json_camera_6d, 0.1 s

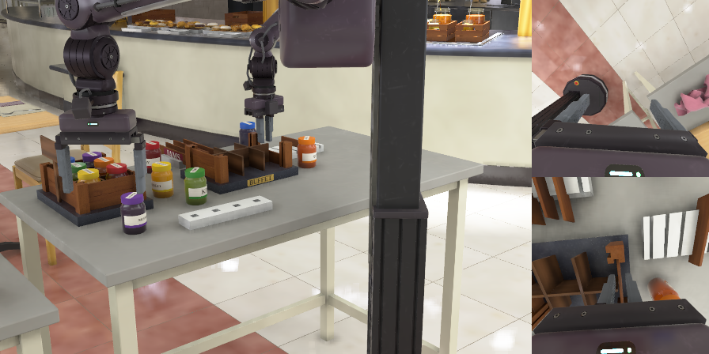R -3 -114 2068, 2 96 29, 79 -19 58, 18. L -261 13 1142, 2 96 29, -99 -1 10, 110. Base. Camera 586, -2 -96 -29
{"right": {"position": [-0.003, -0.114, 2.068], "rotation": [-0.612, -0.217, 0.760, 0.790, -0.191, 0.582], "gripper": 0.018}, "left": {"position": [-0.261, 0.013, 1.142], "rotation": [-0.100, 0.294, -0.951, -0.995, -0.008, 0.103], "gripper": 0.110}, "base": [0.000, 0.000, 0.000]}

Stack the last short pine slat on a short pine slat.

{"right": {"position": [0.009, -0.150, 2.081], "rotation": [-0.618, -0.214, 0.756, 0.786, -0.192, 0.588], "gripper": 0.018}, "left": {"position": [-0.260, 0.013, 1.142], "rotation": [-0.100, 0.295, -0.950, -0.995, -0.008, 0.102], "gripper": 0.110}, "base": [0.000, 0.000, 0.000]}
